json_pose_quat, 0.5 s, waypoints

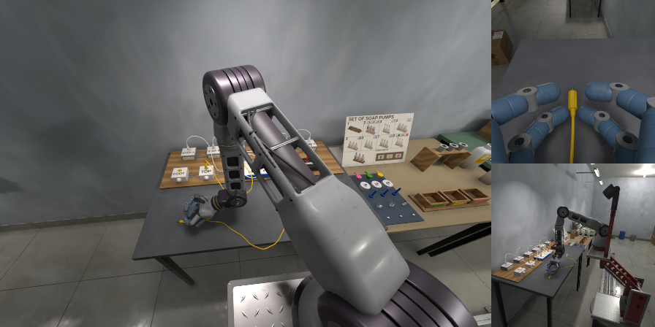R 589 396 45, -1 87 -50, 100 2 0, 22, tips 18 -19 131, 18 19 130, -18 13 146, -18 -13 146. Base. Head -6 45. Camera 231 182 692, 71 -7 -70, -10 -100 0
{"arm": {"position": [0.589, 0.396, 0.045], "rotation": [0.355, -0.606, -0.619, -0.351], "gripper": 0.022, "thumb": [0.018, -0.019, 0.131], "index": [0.018, 0.019, 0.130], "middle": [-0.018, 0.013, 0.146], "ring": [-0.018, -0.013, 0.146]}, "base": [0.000, 0.000, 0.000], "head": [-0.100, 0.780]}

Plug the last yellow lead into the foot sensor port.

{"arm": {"position": [0.589, 0.405, 0.028], "rotation": [0.355, -0.607, -0.619, -0.351], "index": [0.018, 0.020, 0.131]}, "head": [-0.101, 0.780]}
